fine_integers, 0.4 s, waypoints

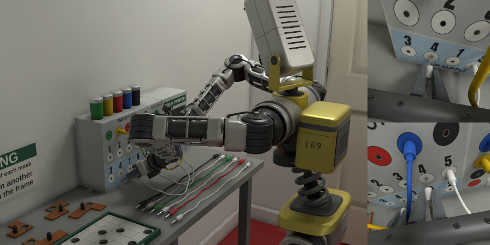R 566 1 134, 82 5 -57, 0 -100 -8, 12. L 568 106 54, 82 0 -58, 0 -100 0, 12. Base. Camera -439 1338 756, 51 -80 -31, -84 -54 0
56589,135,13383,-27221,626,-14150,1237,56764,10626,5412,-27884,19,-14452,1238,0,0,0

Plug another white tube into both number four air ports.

59323,-153,13473,-27187,729,-14353,39,59379,10850,5550,-27644,-28,-14717,0,-33,-2,1
